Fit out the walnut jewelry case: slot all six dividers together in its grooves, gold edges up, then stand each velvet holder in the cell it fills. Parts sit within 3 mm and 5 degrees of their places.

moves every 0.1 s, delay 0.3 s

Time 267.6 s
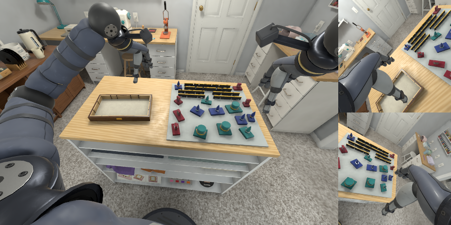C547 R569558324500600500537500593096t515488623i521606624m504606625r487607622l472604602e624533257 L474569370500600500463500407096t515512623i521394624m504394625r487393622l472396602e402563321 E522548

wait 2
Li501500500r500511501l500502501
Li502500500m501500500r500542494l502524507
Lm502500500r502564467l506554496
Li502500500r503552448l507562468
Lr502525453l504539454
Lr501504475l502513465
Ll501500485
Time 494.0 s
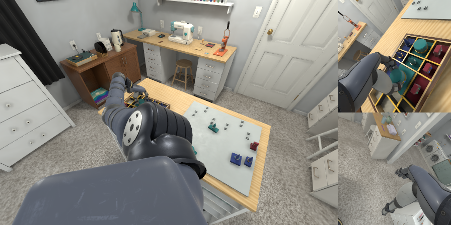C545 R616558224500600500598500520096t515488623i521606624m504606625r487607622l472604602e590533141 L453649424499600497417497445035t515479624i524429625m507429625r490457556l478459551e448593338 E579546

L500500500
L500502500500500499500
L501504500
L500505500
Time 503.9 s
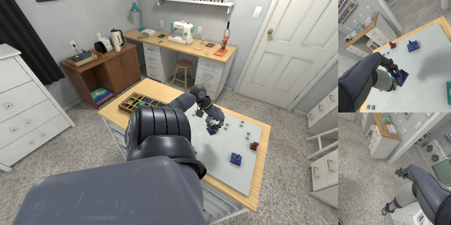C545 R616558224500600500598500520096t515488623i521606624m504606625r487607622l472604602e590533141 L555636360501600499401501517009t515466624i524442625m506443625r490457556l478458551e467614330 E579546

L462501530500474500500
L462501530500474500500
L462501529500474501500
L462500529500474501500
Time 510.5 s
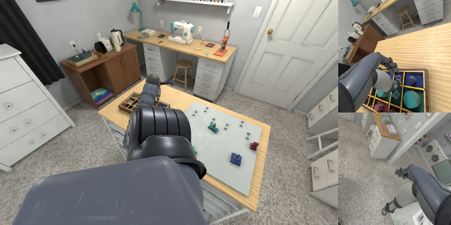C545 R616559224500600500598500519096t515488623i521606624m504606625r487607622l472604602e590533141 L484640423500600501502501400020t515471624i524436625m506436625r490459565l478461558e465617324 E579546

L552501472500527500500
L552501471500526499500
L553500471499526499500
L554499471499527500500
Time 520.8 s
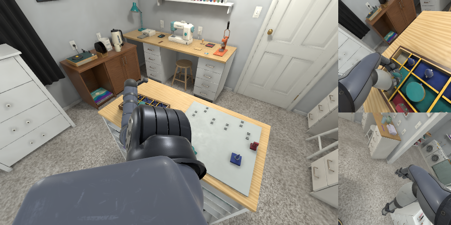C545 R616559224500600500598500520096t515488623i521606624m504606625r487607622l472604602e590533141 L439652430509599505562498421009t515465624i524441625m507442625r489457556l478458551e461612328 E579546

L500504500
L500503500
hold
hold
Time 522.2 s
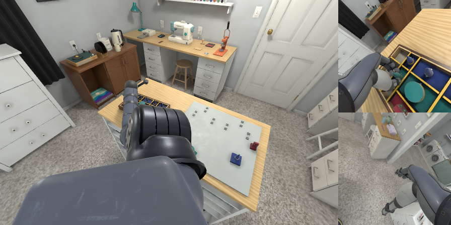C545 R616559224500600500598500519096t515488623i521606624m504606625r487607622l472604602e590533141 L439654429509599505562498421014t515468624i524438625m506440624r489457556l478458551e462613328 E579546

L540493481500512501500m501498501r500501506l501501504
L549500477499515501500r500500504
L552500476499516500500r500500504l501501503
L554500475499516500500r500500502
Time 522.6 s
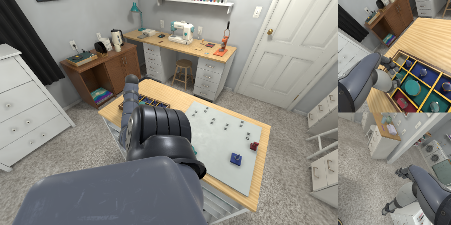C545 R616559224500600500598500519096t515488623i521606624m504606625r487607622l472604602e590533141 L445644427509599505556499417020t515471624i524436625m506436625r490459559l478459554e461614326 E579546

L554501474500516500500r500500502
L553501474500516500500r500500501l500500502e504509482
L553500474499515501500r500500501
L554500475499515501500
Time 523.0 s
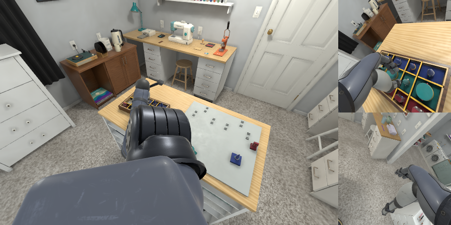C545 R616559224500600500598500519096t515488623i521606624m504606625r487607622l472604602e590533141 L467643417508600502536499407020t515471624i524436625m507435625r490460565l479461558e464620317 E579546

L554500475500515500500
L554500475500514500500
L553500475500513500500
L553500475499513501500
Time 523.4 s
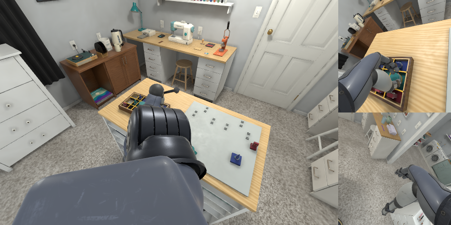C545 R616558224500600500598500519096t515488623i521606624m504606625r487607622l472604602e590533141 L491643405507600500514499401020t515471624i524436625m507435625r490460566l479461560e467624310 E579546

L553501474499513501500
L553500475500512500500
L553500475500511500500
L553500475500511501500
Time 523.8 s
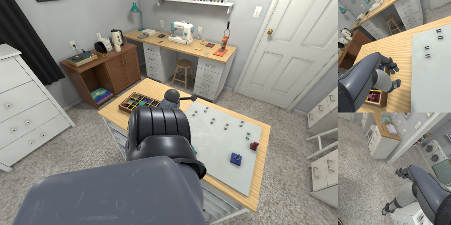C545 R616558224500600500598500519096t515488623i521606624m504606625r487607622l472604602e590533141 L514643394505600499493499400020t515471624i524436625m507435625r490460566l479461560e473627307 E579546

L553500474500510501500
L553499474500509500500e522502503
L553500474500509500500
L553500475501508500500
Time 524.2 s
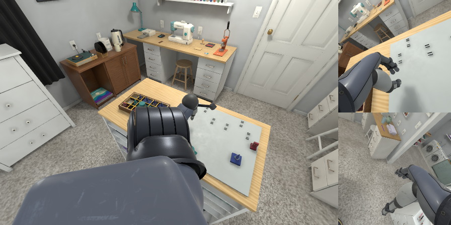C545 R616558224500600500598500519096t515488623i521606624m504606625r487607622l472604602e590533141 L538644383504600498476499403020t515471624i524436625m507435625r490460566l479461560e481629306 E579546

L553500475501507501500
L553500474500506501500
L553500474500506500500e530497507
L553500475500505500500e528494511
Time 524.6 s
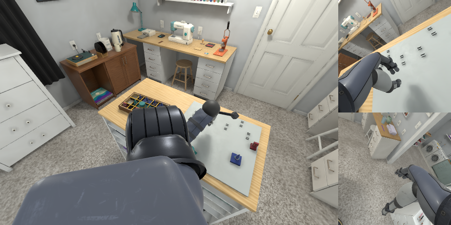C545 R616559224500600500598500519096t515488623i521606624m504606625r487607622l472604602e590533141 L561644372503600499463500407020t515471624i524436625m507435625r490460566l479461560e492630307 E579546

L552500475500504500500e534493505
L553499475500503500500e537492501
L553500474500502500500e536490505
L549503476501501500500e534489503
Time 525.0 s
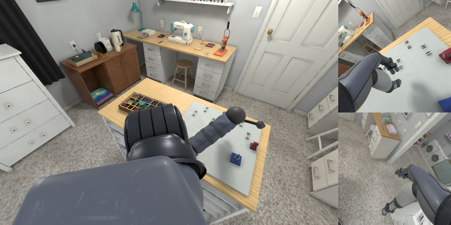C545 R616559224500600500598500519096t515488623i521606624m504606625r487607622l472604602e590533142 L585644361501600499455500410020t515471624i524436625m507435625r490460566l479461560e506628310 E579546

L543507479e529488504
L530511485500500500500e519491503
L517512492
L507508496
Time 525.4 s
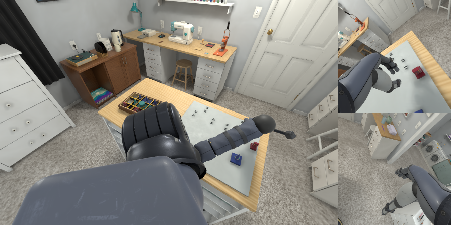C545 R616559224500600500598500519096t515488623i521606624m504606625r487607622l472604602e590533141 L607644351500600500453500412020t515471624i524436625m507435625r490460566l479461560e522624311 E579546

hold
hold
hold
L499506500
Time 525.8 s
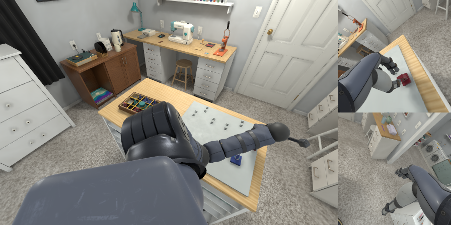C545 R616559224500600500598500520096t515488623i521606624m504606625r487607622l472604602e590533141 L617648346500600500453500412020t515471624i524436625m507435625r490460566l479461560e528621311 E579546

L499512499
L500514499
L500511500
L500506500
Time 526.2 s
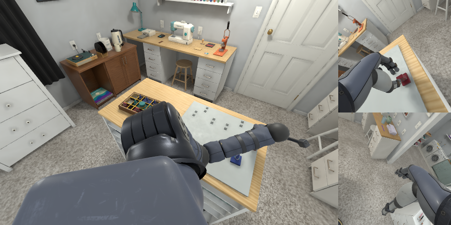C545 R616559224500600500598500520096t515488623i521606624m504606625r487607622l472604602e590533141 L617649346500600500453500412020t515471624i524436625m507435625r490460566l479461560e528622311 E579546

hold
hold
hold
Lt500495500i500505500m500505500
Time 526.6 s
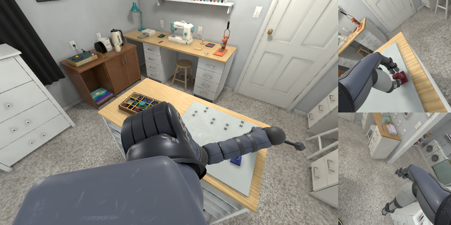C545 R616559224500600500598500519096t515488623i521606624m504606625r487607622l472604602e590533141 L617654346500600500453500412020t515471624i524436625m507435625r490460566l479461560e527622310 E579546

hold
Li500505500m500505500
Lt500496500i500505500m500505500
Lt500496500i500505500m500505500
Lt500501500i500506500m500503500
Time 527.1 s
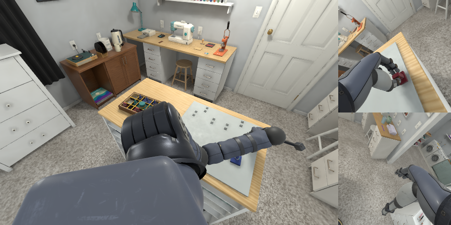C545 R616559224500600500598500519096t515488623i521606624m504606625r487607622l472604602e590533141 L617654346500600500453500412012t515467624i524440625m507439625r490460566l479461560e527622310 E579546

Lt501496499i499502499m499501499
Lt501491497i499503498m499503498r500500498l500500498
Lt502485496i499503498m499504498r500500497l501500497
Lt501487496m500504498
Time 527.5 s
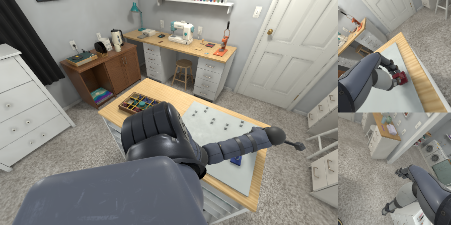C545 R616558224500600500598500519096t515488623i521606624m504606625r487607622l472604602e590533141 L617654346500600500453500412010t515468625i524444626m507442626r490460566l479461560e527622310 E579546

Li499506498m500505497r500500497l501499497
Lr500500497
Lm500506498l500500498
Lr500500497l500500498
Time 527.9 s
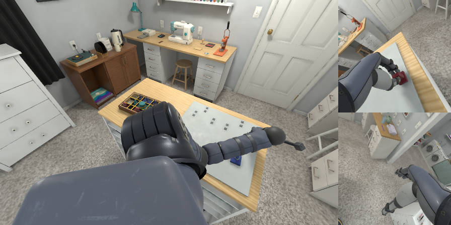C545 R616559224500600500598500520096t515488623i521606624m504606625r487607622l472604602e590533141 L617654346500600500453500412008t515465624i524442626m506442625r490460563l479461557e527622310 E579546

hold
L499495500r500499497l500499498
L497487501
L488479506
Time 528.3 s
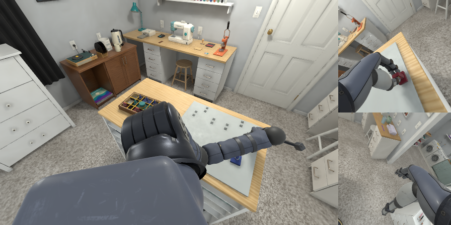C545 R616558224500600500598500520096t515488623i521606624m504606625r487607622l472604602e590533141 L617654346500600500453500412007t515465624i524442626m507442625r490460560l479460554e527622310 E579546

L473474512m499506497r500499498l500499498
L459475517
L450480520
L445486522r499499499e457505516
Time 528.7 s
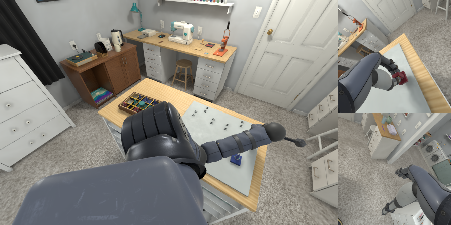C545 R616559224500600500598500520096t515488623i521606624m504606625r487607622l472604602e590533142 L613647347500600500453500412007t515465624i524442626m507442626r490459558l479459553e525622311 E579546

L444490522
L444494522
L444498523
L444499523
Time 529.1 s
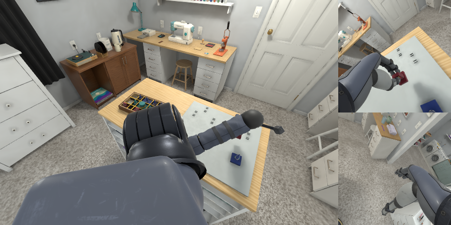C545 R616558224500600500598500520096t515488623i521606624m504606625r487607622l472604602e590533141 L591639356500600500453500412007t515465624i524442626m506442625r490458556l478458551e510625317 E579546

L444500523
L444500523500499501500
L444500523
L444500522
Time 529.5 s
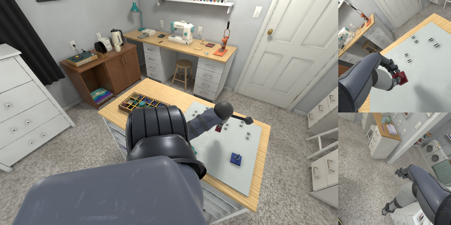C545 R616558224500600500598500520096t515488623i521606624m504606625r487607622l472604602e590533141 L566638366500600500453500412007t515465624i524442625m506442625r490458556l478458551e489625319 E579546

L443500522
L443500523e459486489
L444500523e462485489
L444501523500499500500e467485488
